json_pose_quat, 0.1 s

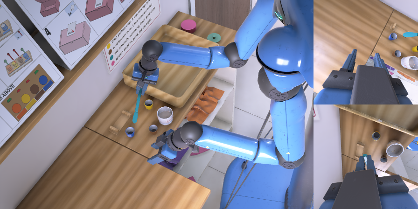R 577 -37 154, 29 9 -95, -95 -12 -30, 11. L 470 215 118, 65 0 -76, 0 -100 0, 54. Base. Camera 139 1037 1554, 20 -57 -79, -97 -21 -10
{"right": {"position": [0.577, -0.037, 0.154], "rotation": [0.132, -0.743, 0.651, -0.082], "gripper": 0.011}, "left": {"position": [0.470, 0.215, 0.118], "rotation": [0.001, 0.939, 0.000, 0.344], "gripper": 0.054}, "base": [0.000, 0.000, 0.000]}

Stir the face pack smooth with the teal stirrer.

{"right": {"position": [0.550, -0.039, 0.179], "rotation": [0.092, -0.802, 0.563, -0.177], "gripper": 0.000}}
